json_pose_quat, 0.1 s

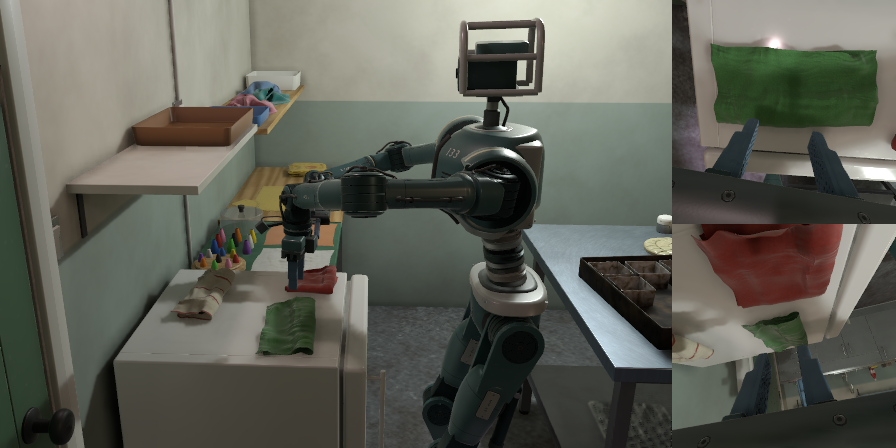R 489 -170 127, -1 77 -64, -100 0 0, 28. L 487 132 143, 4 -1 -100, -12 -99 0, 52. Base. Camera 291 1581 773, 6 -95 -32, -100 -7 0
{"right": {"position": [0.489, -0.170, 0.127], "rotation": [0.300, -0.640, 0.639, 0.303], "gripper": 0.028}, "left": {"position": [0.487, 0.132, 0.143], "rotation": [0.003, 0.998, -0.062, 0.019], "gripper": 0.052}, "base": [0.000, 0.000, 0.000]}

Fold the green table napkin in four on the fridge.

{"right": {"position": [0.487, -0.174, 0.128], "rotation": [0.298, -0.642, 0.639, 0.301]}, "left": {"position": [0.482, 0.125, 0.144], "rotation": [0.002, 0.999, -0.032, 0.016]}}
